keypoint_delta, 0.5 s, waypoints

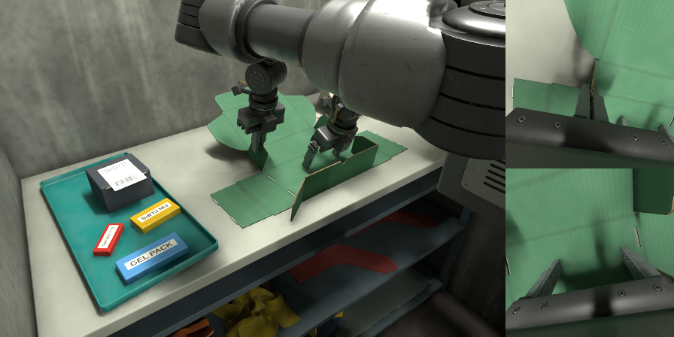R 168 506 837, -23 91 35, 83 0 55, 100. L -7 450 814, -13 98 18, 83 1 55, 3. Base. Camera 523, -2 54 84, 100 4 0

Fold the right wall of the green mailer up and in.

R499513503498502498508502499 L543527433480481546472482542 B500500500
